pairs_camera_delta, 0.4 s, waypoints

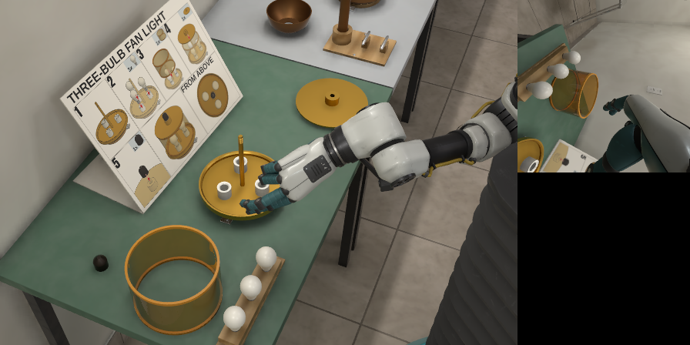R 15 21 1181, -67 7 74, -53 65 -54, 96, tips 15 -12 123, 23 106 124, 6 106 125, -10 40 66, -21 39 60. Base. Camera 1115, -1 -66 -75

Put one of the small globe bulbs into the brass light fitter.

position x=+14 y=+29 z=-6 rotation rx=-9.7 ry=+9.9 rz=-3.2 thumb thumb_x=+0 thumb_y=+0 thumb_z=+0 index index_x=+0 index_y=-1 index_z=+0 middle middle_x=+0 middle_y=-1 middle_z=+0 ring ring_x=+0 ring_y=+0 ring_z=+0 little little_x=+0 little_y=+0 little_z=+0 | base forward=+0 left=+0 turn_left=+0.0
